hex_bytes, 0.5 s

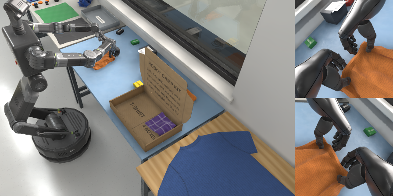R -300 1354 1747, -24 97 -2, 41 12 91, 27, tips 15 26 124, 21 68 125, 4 68 125, -13 68 122, -28 70 109. L -347 1353 1819, -11 97 -20, -99 -12 -9, 28, tips 14 -26 124, 21 -68 125, 4 -68 125, -13 -69 121, -27 -70 109. Base. Camera 1385, 0 74 68, 100 -1 0

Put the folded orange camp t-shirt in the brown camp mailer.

7FE81F8078067E37C9A087FD7CC8008008308008008318008008348007FF83E80080C7CB8007FF7FD83E9FF80C8328008007CF8008007CE8008007D98008017D7800800800800
